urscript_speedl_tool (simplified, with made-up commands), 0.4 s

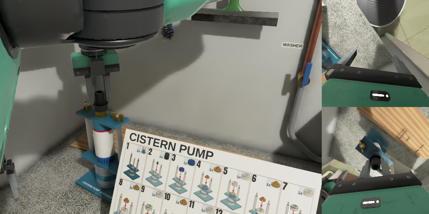R -162 310 653, 0 100 0, 94 0 34, 31. L -386 460 440, 0 100 0, -93 0 -36, 110. Base. Camera 1402, 0 46 89, 100 0 0

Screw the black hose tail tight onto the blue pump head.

right: speedl(in_tool([0.001, 0.002, 0.002, 0.00, 0.00, -1.75]), a=5)
right: rq_move(183)
left: speedl(in_tool([0.000, 0.000, 0.000, 0.00, 0.00, 0.00]), a=5)
left: rq_move(0)
set_base([0.000, 0.000, 0.000])
